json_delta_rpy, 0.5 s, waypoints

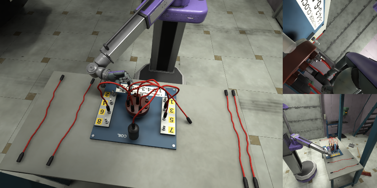R 730 -203 149, 81 59 3, -59 81 0, 8, tips 15 33 123, 24 57 122, 3 54 123, -8 28 64, -17 31 56. Base. Camera 1218 -94 823, -57 -5 -82, -13 99 2

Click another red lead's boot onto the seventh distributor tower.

{"arm": {"position": {"x": 2.6, "y": 0.5, "z": -12.7}, "grip": 0.00, "thumb": {"thumb_x": 3.7, "thumb_y": 28.0, "thumb_z": -12.5}, "index": {"index_x": -2.3, "index_y": -11.1, "index_z": -3.9}, "middle": {"middle_x": 2.3, "middle_y": -13.1, "middle_z": -6.6}, "ring": {"ring_x": -0.2, "ring_y": 0.1, "ring_z": -1.5}, "little": {"little_x": 0.5, "little_y": 0.0, "little_z": 0.7}}, "base": {"forward": -0.1, "left": 0.2, "turn_left": 0.0}}
